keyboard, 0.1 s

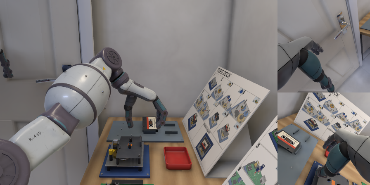R 18 315 748, 5 100 3, 100 -5 0, 78, tips 21 9 153, 30 108 155, 6 107 154. L -550 161 826, 0 100 0, -31 0 -95, 119, tips 21 13 152, 30 -130 154, 6 -130 154. Camera 1215, 0 26 96, 100 1 0

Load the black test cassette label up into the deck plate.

R> d4 f1 w22 i1 e1 z13
